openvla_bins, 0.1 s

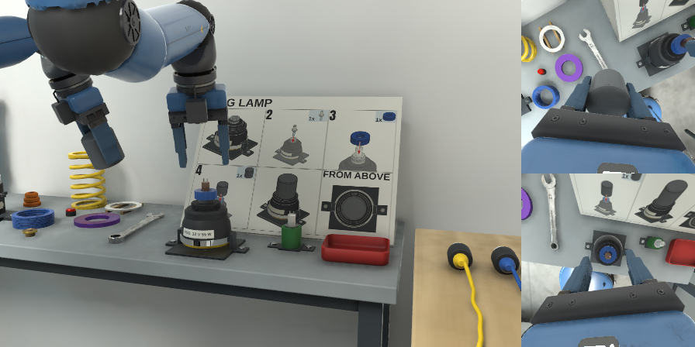R -98 -28 875, 5 90 43, 100 -7 2, 62. L -284 -40 922, 27 85 46, 60 22 -77, 59. Camera 1045, 0 -99 -17

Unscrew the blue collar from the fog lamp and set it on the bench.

128 128 128 128 128 128 169 127 128 128 128 128 127 134
